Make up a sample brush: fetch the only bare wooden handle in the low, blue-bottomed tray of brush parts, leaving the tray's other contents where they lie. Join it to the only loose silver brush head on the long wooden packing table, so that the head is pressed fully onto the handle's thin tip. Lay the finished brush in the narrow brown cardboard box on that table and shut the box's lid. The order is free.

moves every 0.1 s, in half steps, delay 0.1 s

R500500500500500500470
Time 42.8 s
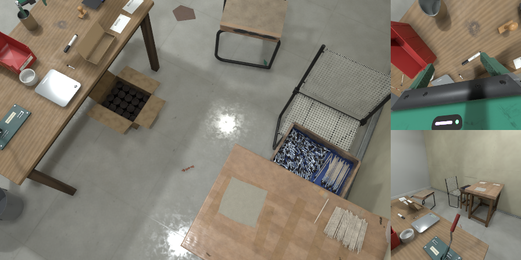C570 R276856549491600501576506565110e302804633

R505496492502498501500
R516492479503496502500
R530484458506492506500
R542478439507488507500
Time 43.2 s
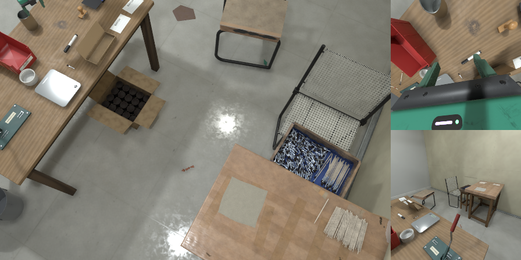C570 R279854546489599503574506567080e301804629

R553472422511484509500
R559470417511482509500
R562470416511482509500
R559470417512482510500e481454397
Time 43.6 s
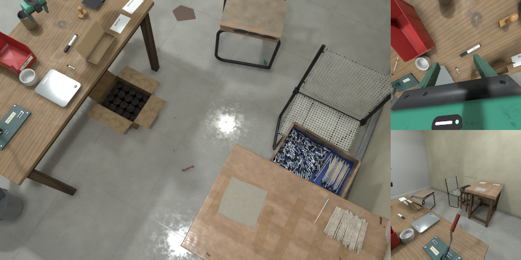C570 R290849529482598508565506576080e298800611

R559468417512482510500e473426392
R559466414511482509500e476408384
R559468417512484508500e497418384
R559468417512484508500e518436388
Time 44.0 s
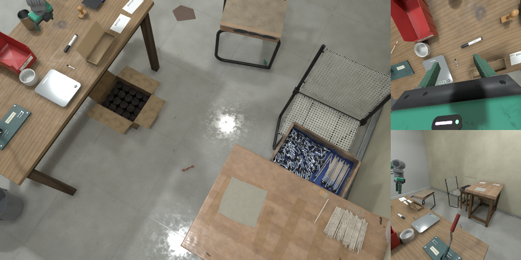C570 R302842512473595514555503583080e295784587

R553472427510484507500e526442402
R542476439507486507500e529454423
R527484458504490505500e525472447
R518490476
